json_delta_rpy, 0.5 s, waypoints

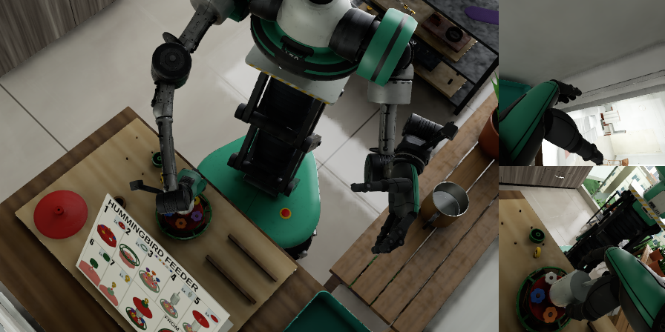R 473 -96 171, -1 1 -100, -99 -16 1, 65, tips 15 7 125, 24 87 125, 6 87 125, -10 40 66, -22 39 60. L 530 322 673, 83 -55 10, -55 -78 31, 96, tips 15 12 123, 21 -106 124, 4 -106 125, -13 -107 122, -28 -104 102. Base. Camera 1011 224 1628, -43 -13 -89, -47 88 10

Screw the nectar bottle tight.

{"right": {"position": {"x": 0.5, "y": 0.3, "z": -0.1}, "rotation": {"roll": -0.3, "pitch": -0.2, "yaw": -0.1}, "grip": 0.59, "thumb": {"thumb_x": 0.0, "thumb_y": 3.0, "thumb_z": 0.0}, "index": {"index_x": 0.0, "index_y": -5.0, "index_z": 0.0}, "middle": {"middle_x": 0.0, "middle_y": -5.0, "middle_z": 0.0}, "ring": {"ring_x": -0.1, "ring_y": 0.0, "ring_z": -0.1}, "little": {"little_x": 0.2, "little_y": 0.0, "little_z": -0.1}}, "left": {"position": {"x": 0.0, "y": 0.1, "z": -0.1}, "rotation": {"roll": 0.0, "pitch": 0.0, "yaw": 0.1}}, "base": {"forward": -0.1, "left": -0.1, "turn_left": 0.0}}
